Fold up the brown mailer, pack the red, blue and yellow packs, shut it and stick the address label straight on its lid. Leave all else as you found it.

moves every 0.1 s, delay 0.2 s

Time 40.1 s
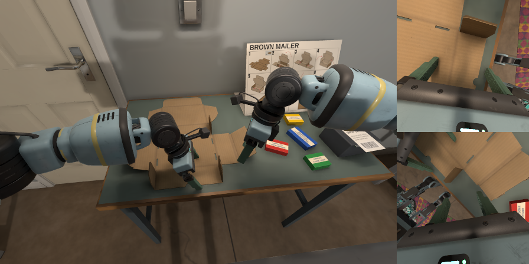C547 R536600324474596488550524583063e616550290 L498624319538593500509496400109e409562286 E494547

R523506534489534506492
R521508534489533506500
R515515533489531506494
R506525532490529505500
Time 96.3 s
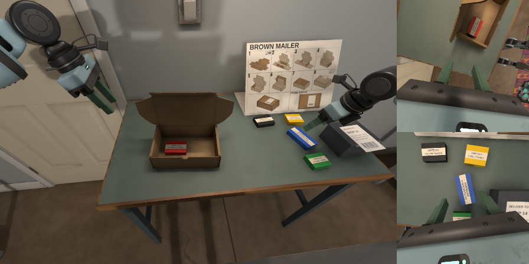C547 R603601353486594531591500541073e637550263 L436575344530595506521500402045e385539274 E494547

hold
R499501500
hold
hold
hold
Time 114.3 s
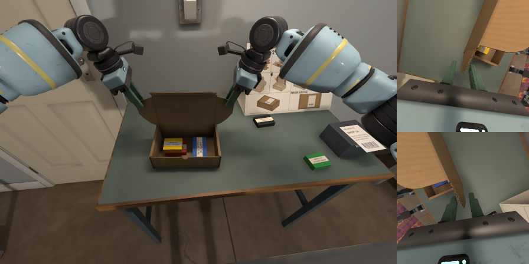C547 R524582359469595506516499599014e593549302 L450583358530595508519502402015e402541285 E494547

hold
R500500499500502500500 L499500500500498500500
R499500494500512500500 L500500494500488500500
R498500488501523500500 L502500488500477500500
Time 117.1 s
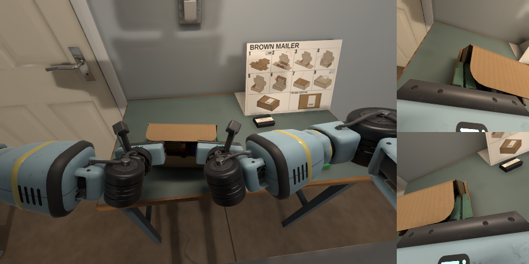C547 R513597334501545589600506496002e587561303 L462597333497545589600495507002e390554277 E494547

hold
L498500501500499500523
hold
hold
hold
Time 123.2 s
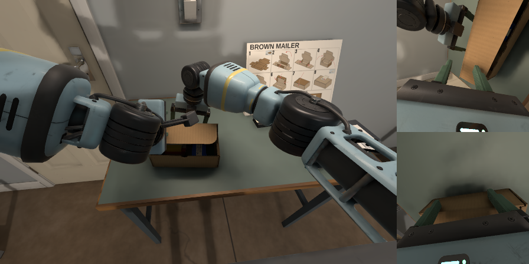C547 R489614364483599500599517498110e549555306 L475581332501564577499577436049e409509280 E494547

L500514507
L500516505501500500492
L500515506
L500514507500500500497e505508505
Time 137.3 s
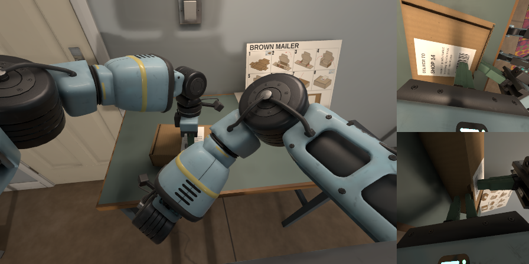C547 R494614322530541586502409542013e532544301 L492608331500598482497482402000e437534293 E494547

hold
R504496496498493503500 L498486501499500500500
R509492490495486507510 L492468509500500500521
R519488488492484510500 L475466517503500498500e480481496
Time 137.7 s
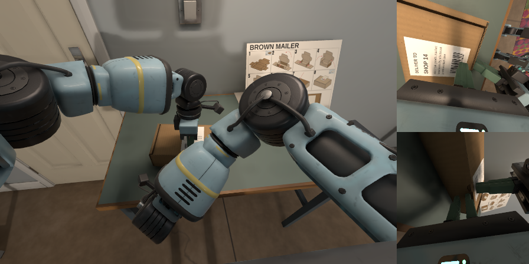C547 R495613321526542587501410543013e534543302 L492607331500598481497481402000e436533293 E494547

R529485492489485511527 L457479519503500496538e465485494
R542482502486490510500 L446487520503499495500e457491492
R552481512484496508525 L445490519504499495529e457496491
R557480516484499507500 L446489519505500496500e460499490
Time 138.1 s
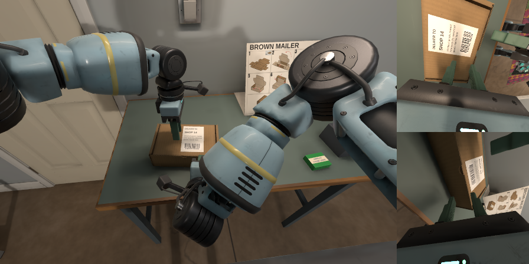C547 R507606318500557582504418557042e559528306 L476596338505599486497486401041e423526290 E494547

R557480516484499507524 L447490518504500496526e465500489
R557480516484499507500 L446491518504500496500e469500489
R554480515485499507500 L448491518504500496500e473501489
R534487509490499505500 L467495511502500497500
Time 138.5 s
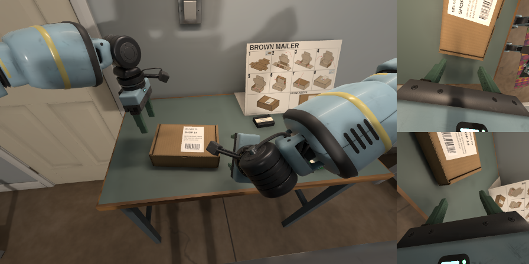C547 R532598326491575566511435575080e601515293 L452591346511599492496493400080e407526285 E494547

R512494504 L487497505
hold
hold
hold
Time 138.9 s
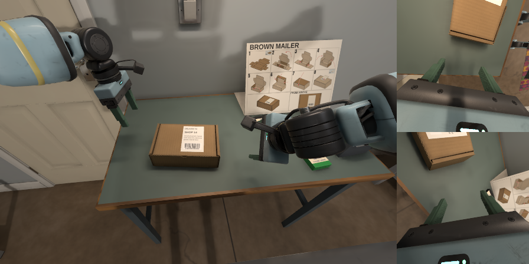C547 R541594328487580559512442581080e614513283 L443589349514599494496495400080e403527284 E494547

hold
L501500499
L502500499
hold
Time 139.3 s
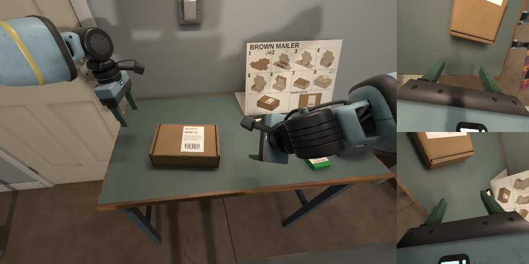C547 R540594328487580559512442580080e614513284 L443589349514599494496495400080e403527284 E494547

hold
hold
hold
hold
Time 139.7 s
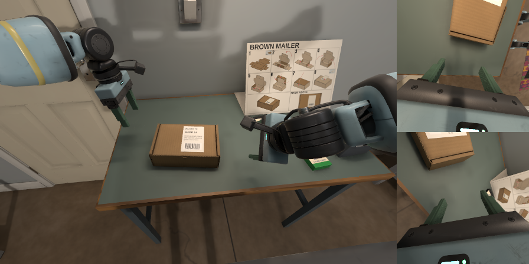C547 R540594328487580559512442580080e614513284 L443589349514599494496495400080e403527284 E494547

hold
hold
hold
hold
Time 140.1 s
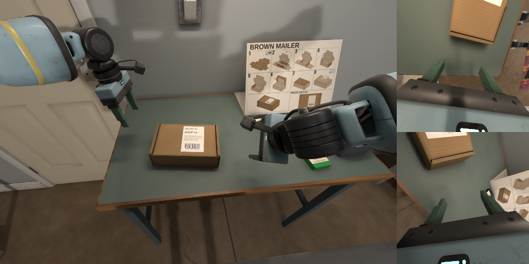C547 R540594328487580559512442580080e614513284 L443589349514599494496495400080e403527284 E494547

hold
hold
hold
hold
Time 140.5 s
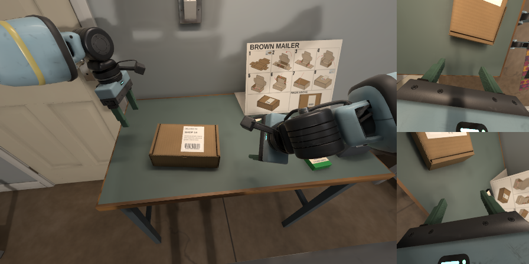C547 R540594328487580559512442580080e614513284 L443589349514599494496495400080e403527284 E494547

done
